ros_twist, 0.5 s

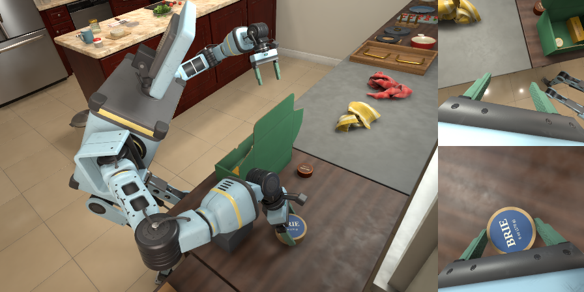R 601 -322 30, 41 -5 -91, -10 -99 1, 96. L 556 326 196, 23 -41 -88, -87 -49 0, 82. Base. Camera 508 -855 803, -14 76 -64, 99 10 -10

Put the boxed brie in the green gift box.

right_twist: {linear: {x: -0.001, y: 0.001, z: 0.023}, angular: {x: 0.00, y: 0.00, z: 0.01}}
right_gripper: {position: 0.090}
left_twist: {linear: {x: 0.000, y: 0.000, z: 0.000}, angular: {x: 0.00, y: 0.00, z: 0.00}}
left_gripper: {position: 0.082}
cmd_vel: {linear: {x: 0.000, y: 0.000}, angular: {z: 0.000}}
